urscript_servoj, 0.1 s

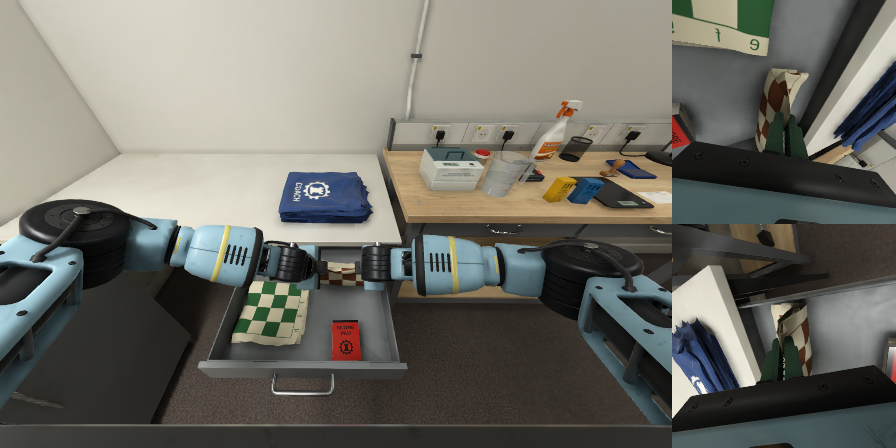R joints 89 25 -102 96 38 -72 -3, 544 -99 866, 55 -6 -83, -84 -1 -55, 4. L joints 101 21 -120 94 40 -40 10, 549 42 862, 52 -29 -80, 84 0 55, 5. Torso joints 486. Base. Head 0 42. Camera 138 0 1415, 74 0 -67, 0 -100 0
servoj([1.5504, 0.4296, -1.7744, 1.6826, 0.6576, -1.2581, -0.0603]) # right
rq_move(246) # right
servoj([1.7641, 0.3718, -2.0970, 1.6477, 0.7028, -0.7036, 0.1677]) # left
rq_move(244) # left
set_torso([0.486])
set_base([0.000, 0.000, 0.0000])
set_head([0.0007, 0.7321])

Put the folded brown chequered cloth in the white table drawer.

servoj([1.5213, 0.4404, -1.7861, 1.7127, 0.6081, -1.2588, -0.0196]) # right
rq_move(248) # right
servoj([1.7261, 0.3829, -2.0877, 1.6766, 0.6270, -0.7334, 0.2104]) # left
rq_move(246) # left
set_head([-0.0013, 0.7321])
